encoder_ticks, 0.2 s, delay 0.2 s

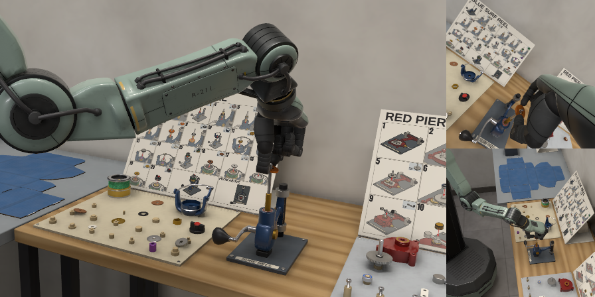R joints -4 28 82 28 -82 -42, 701 157 175, 1 5 -100, 64 76 4, 13, tips 22 33 129, 23 78 131, 8 53 79, -13 50 70. Torso joints 730. Base. Camera 360 -660 440, 28 93 -25, 96 -28 5
2001,2363,2986,2368,1115,1569,13,22,33,129,23,78,131,8,53,79,-13,50,70,730,0,0,2048

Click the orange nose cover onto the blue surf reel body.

2001,2349,2938,2373,1170,1538,0,22,36,127,24,74,130,8,53,78,-13,50,70,730,0,0,2048
